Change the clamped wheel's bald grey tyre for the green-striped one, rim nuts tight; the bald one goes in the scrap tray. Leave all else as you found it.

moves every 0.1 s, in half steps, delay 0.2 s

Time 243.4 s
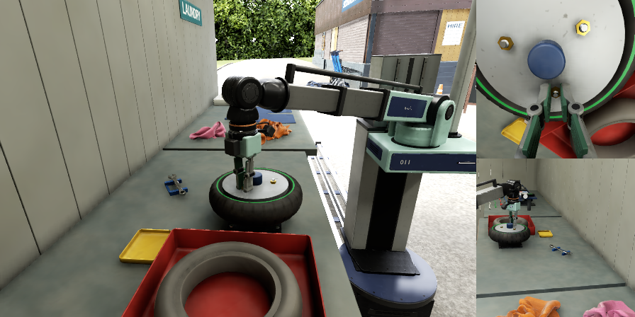C521 R502575405500600500570500429012e523522417

R500500500500496500510
R500500500500486500507
R500500500500448500500
R500500500500404500500
R500500500500372500500
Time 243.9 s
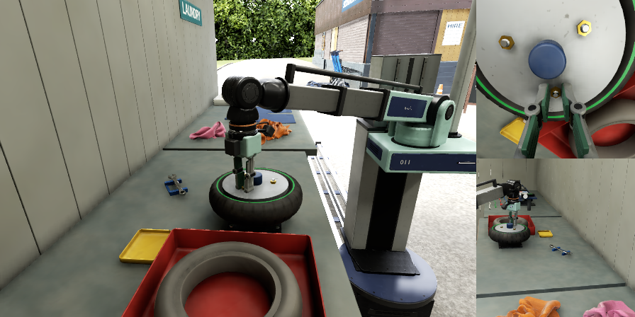C521 R502575405500600500571500430017e523522417

R500500500500358500500
R500500500500354500500
R500498500500352500500
R500498500500352500500
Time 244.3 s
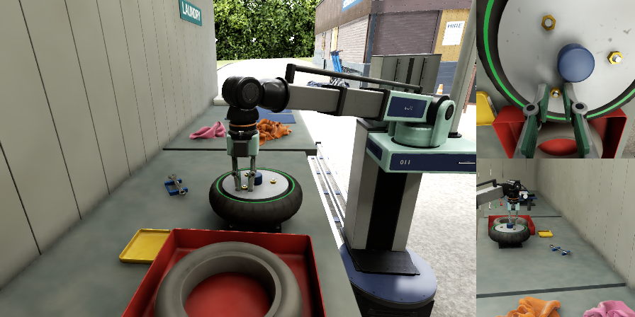C521 R502575405500600500600500494019e523522417

R500500500500352500500
R500500500500352500500
R500500500500352500500
R500500500500352500500
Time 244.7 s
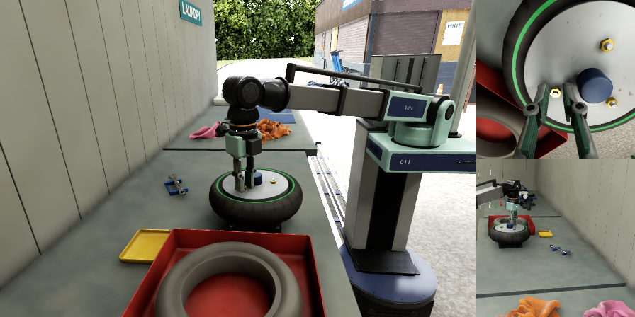C521 R502575405500600500578500562019e523522417

R500500500500352500500
R500500500500352500500
R500500500500352500500
R500500500500352500500
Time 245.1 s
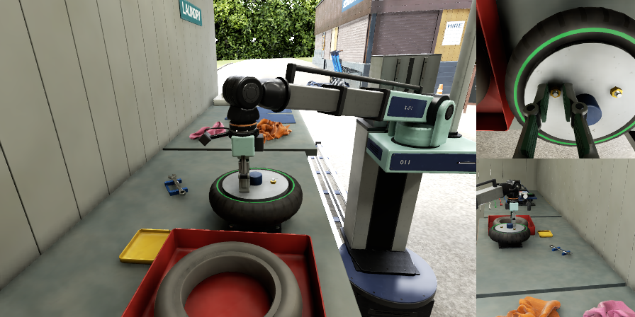C521 R502575405500600500496500600019e523522417

R500500500500352500500
R500500500500352500500
R500500500500352500500
R500500500500352500500
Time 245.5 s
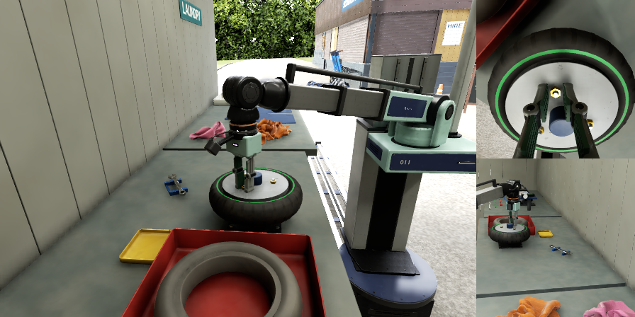C521 R502575405500600500423500564019e523522417

R500500500500350500500
R500500500500350500500
R500500500500352500500
R500500500500352500500
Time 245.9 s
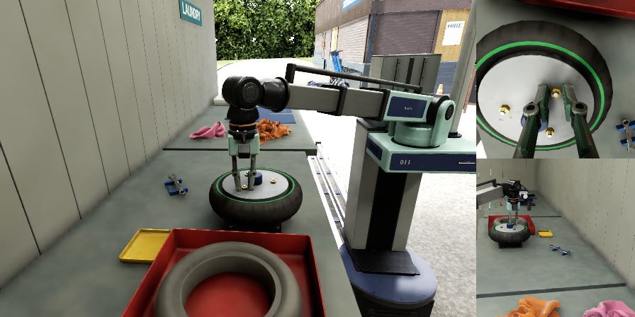C521 R502575405500600500401500486019e523522417

R500500500500356500500
R500500500500378500500
R500500500500408500481
hold
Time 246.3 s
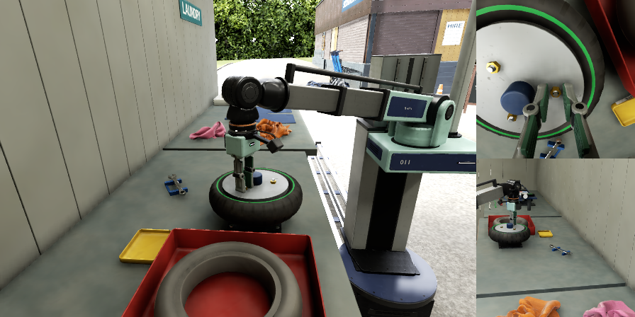C521 R502575405500600500443500418019e523522417

R500500500500488500500
R500500500500542500500
R500500500502588501500
R500500500502622501500
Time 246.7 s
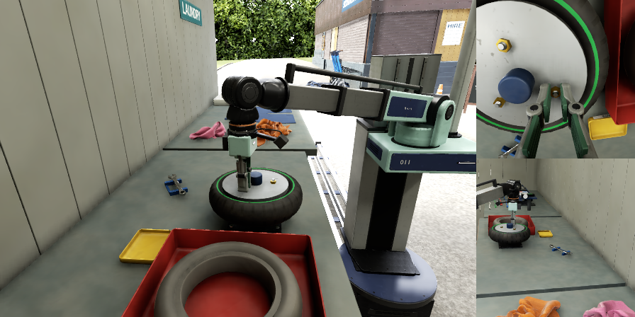C521 R502575405500600500468500405013e523522417

R500500500500636500500
R500500500500640500500
R500500500500640500500
R500500500500642500500
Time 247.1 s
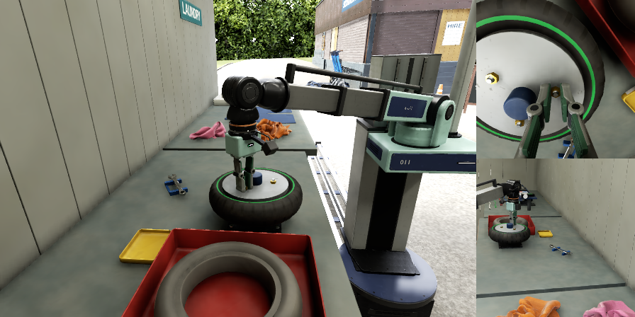C521 R502575405500600500417500445012e523522417

R500500500500642500500
R500500500500642500500
R500500500500642500500
R500500500500642500500
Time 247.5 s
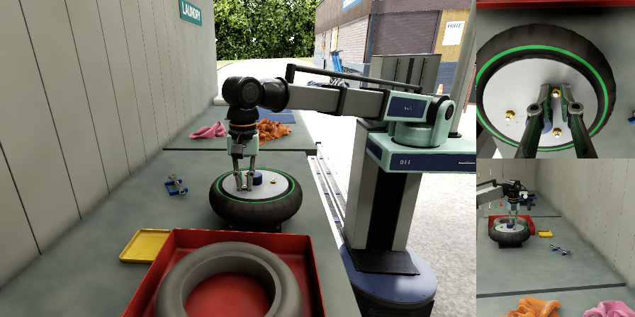C521 R502575405500600500402500521012e523522417

R500500500500642500500
R500500500500642500500
R500500500500642500500
R500500500500642500500
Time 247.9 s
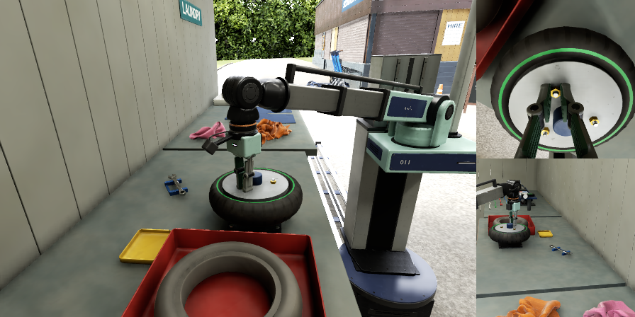C521 R502575405500600500439500579012e523522417

R500498500500642500500
R500498500500642500500
R500498500500642500500
R500498500500642500500
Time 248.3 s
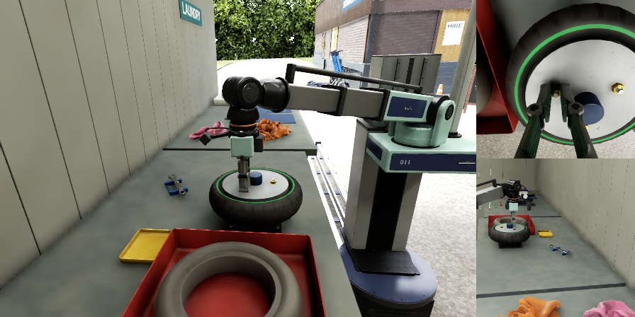C521 R502575405500600500515500599012e523522417

R500498500500642500500
R500498500500640500500
R500498500500640500500
R500498500500642500500
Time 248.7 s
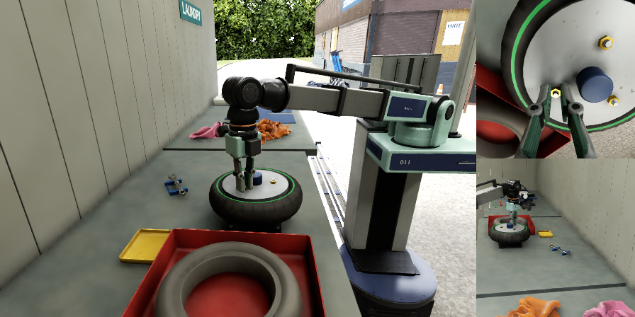C521 R502575405500600500581500558012e523522417

R500498500500642500500
R500498500500642500500
R500498500500634500500
R500498500500598500500
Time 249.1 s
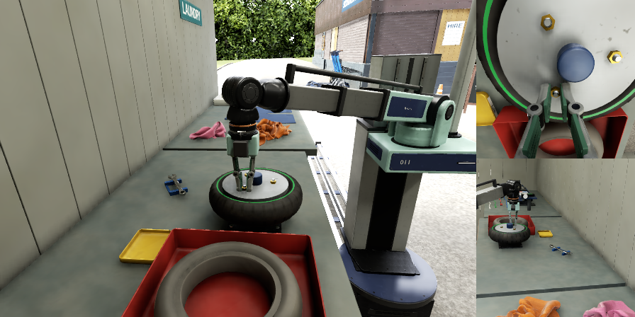C521 R502575405500600500598500483012e523522417

hold
hold
hold
R500498500500502500500
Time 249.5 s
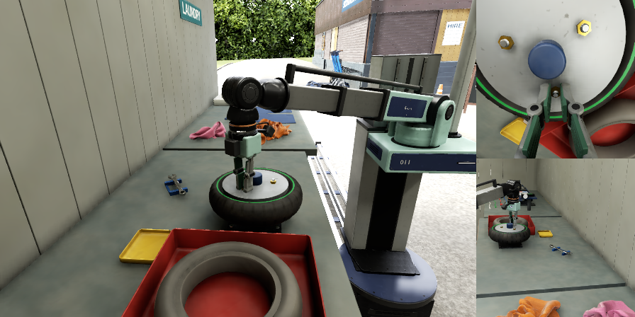C521 R502575405500600500570500429012e523522417

hold
hold
R500498500500498500510
R500498500500496500507
R500498500500494500500
